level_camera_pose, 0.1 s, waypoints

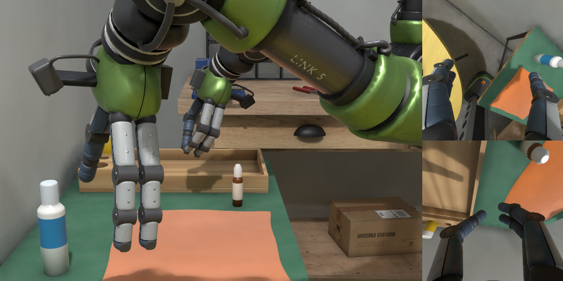R -38 244 920, -38 92 -14, 39 2 -92, 20, tips 0 -20 145, 12 18 147, -12 18 147. L -98 175 463, -18 98 1, -48 -10 87, 126, tips 0 75 145, 12 -74 147, -12 -74 147. Base. Camera 352, 0 25 97, 100 0 0
R491561480462592486539502408020t500500500i500500500m500500500 L475544366482598501452490587126t500500500i500500500m500500500 B500500500

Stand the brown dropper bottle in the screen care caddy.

R499558476473594481558501419021i500500499m500500499
